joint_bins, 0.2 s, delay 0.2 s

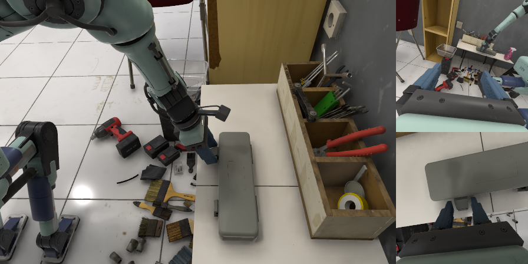R joints 97 45 44 107 65 -30 121, 91 -623 380, 0 -38 -93, -100 1 0, 42. L joints 23 43 7 96 55 73 33, 362 98 546, 1 -98 -20, -100 -3 9, 94. Torso joints 22. Camera -335 -639 933, 66 7 -74, 4 -100 -6

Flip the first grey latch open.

130 132 133 135 99 114 153 115 128 128 128 128 128 128 128 255 128
